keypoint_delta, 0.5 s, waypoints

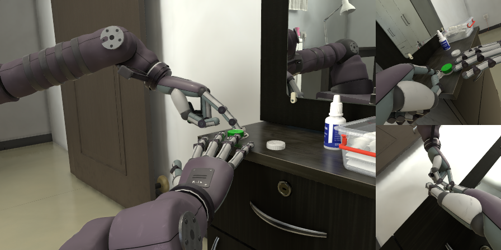R 35 257 544, 31 66 68, 15 -74 66, 46, tips 76 99 97, 35 154 115, 6 166 121, -23 157 116, -51 131 100. L 18 183 687, 23 95 -21, -94 27 20, 0, tips 35 -88 105, 32 -127 136, 5 -31 67, -9 -29 61, -21 -31 56. Camera 789, -1 21 98, 100 4 0

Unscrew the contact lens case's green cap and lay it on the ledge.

R501500502499501499499501499t500500500i500500500m500500500r500500500l500499501 L501519499491502503491504503t500500500i495519507m500500500r500500500l500500500
